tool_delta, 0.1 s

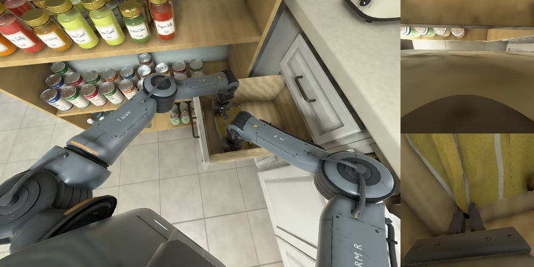R 153 719 184, 0 100 -8, 100 0 0, 16. L 116 719 424, 0 99 12, 100 0 -2, 23. Base. Head 31 69. Camera 1184, 0 93 36, 100 0 0

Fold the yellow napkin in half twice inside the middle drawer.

R497500503500500500492 L497499502500500500490 B500500500
